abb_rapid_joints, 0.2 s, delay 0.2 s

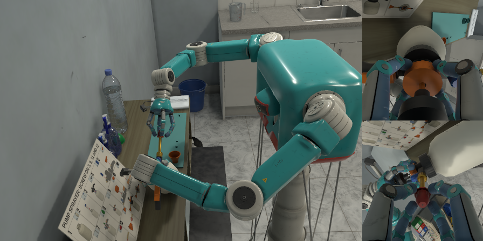R joints 75 38 -65 89 98 -51 -132, 512 20 282, 11 70 -70, -97 -9 -25, 28, tips 0 -20 123, 20 0 123, 0 20 123, -21 0 123. L joints 52 36 -35 72 -82 80 -21, 532 138 197, -7 -71 -70, 64 -57 51, 44, tips 0 28 122, 29 0 122, 0 -29 122, -29 0 122. Torso joints 571. Base. Camera 431 1061 981, 0 -85 -53, -100 5 -8
T_ROB_R: MoveAbsJ [75.4,37.5,-64.5,88.6,97.9,-50.5,-131.7], vmax, fine, tool0;
T_ROB_R: g_MoveTo 27.5;
T_ROB_R: Set_thumb [0.0,-20.4,123.4];
T_ROB_R: Set_index [20.3,0.0,123.2];
T_ROB_R: Set_middle [0.0,20.5,123.2];
T_ROB_R: Set_ring [-20.7,0.0,123.0];
T_ROB_L: MoveAbsJ [51.8,36.4,-35.4,72.4,-82.5,80.5,-20.8], vmax, fine, tool0;
T_ROB_L: g_MoveTo 44.0;
T_ROB_L: Set_thumb [0.0,28.1,121.7];
T_ROB_L: Set_index [28.7,0.0,122.0];
T_ROB_L: Set_middle [0.0,-29.4,122.2];
T_ROB_L: Set_ring [-28.8,0.0,122.2];
Set_torso [571.3];
Set_base [0.0,0.0,0.0];

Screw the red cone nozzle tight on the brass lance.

T_ROB_R: MoveAbsJ [75.5,37.8,-64.8,88.9,98.0,-49.7,-147.7], vmax, fine, tool0;
T_ROB_R: g_MoveTo 16.2;
T_ROB_R: Set_thumb [0.0,-15.3,123.7];
T_ROB_R: Set_index [14.4,0.0,123.5];
T_ROB_R: Set_middle [0.0,14.6,123.6];
T_ROB_R: Set_ring [-15.8,0.0,123.3];
T_ROB_L: MoveAbsJ [51.7,36.5,-35.2,72.4,-82.2,80.5,-20.9], vmax, fine, tool0;
T_ROB_L: g_MoveTo 29.6;
T_ROB_L: Set_thumb [0.0,-1.6,104.4];
T_ROB_L: Set_index [-13.3,-2.0,95.0];
T_ROB_L: Set_middle [4.0,12.6,95.2];
T_ROB_L: Set_ring [11.2,-2.0,95.2];
